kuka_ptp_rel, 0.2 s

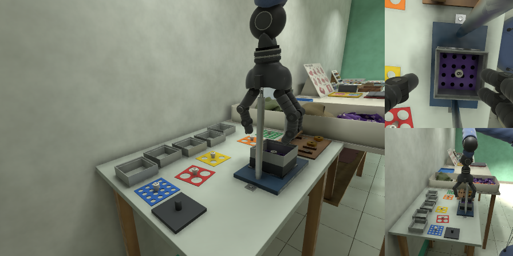R joints 114 39 -122 120 -72 10 14, 644 -230 115, -5 -7 -100, -89 46 1, 88, tips 0 -55 176, 15 55 178, -15 55 178. Torso joints 658. Camera 657 305 286, 34 -90 -29, -94 -33 -6

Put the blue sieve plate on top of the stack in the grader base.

PTP_REL {A1 -0.06, A2 -0.96, A3 -0.99, A4 -5.86, A5 0.40, A6 1.41, A7 -5.58}
GRIP(73.6)
SET_thumb({thumb_x 0.0, thumb_y 1.0, thumb_z 0.0})
SET_index({index_x 0.0, index_y -7.4, index_z 0.0})
SET_middle({middle_x 0.0, middle_y -8.0, middle_z 0.0})
